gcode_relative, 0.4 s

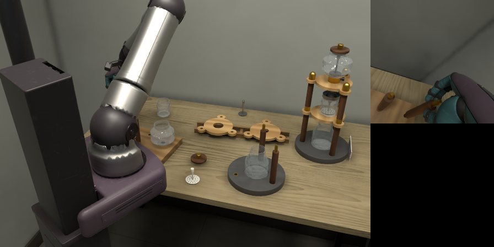R 357 477 180, 0 0 -100, -14 99 0, 12, tips 15 33 124, 24 60 125, 6 60 126, -10 40 59, -21 39 53. Base. Camera -327 -701 848, 56 64 -52, 74 -68 -3

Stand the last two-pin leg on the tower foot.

G91 G1 X4.2 Y-4.1 Z5.4 A0.0 B0.0 C0.0 S0.0
M100 (thumb) 0.7 2.1 -0.5
M100 (index) 0.1 -1.2 -0.2
M100 (middle) -0.6 -1.0 0.0
M100 (ring) -0.4 1.0 -1.4
M100 (little) -0.4 1.0 -1.1
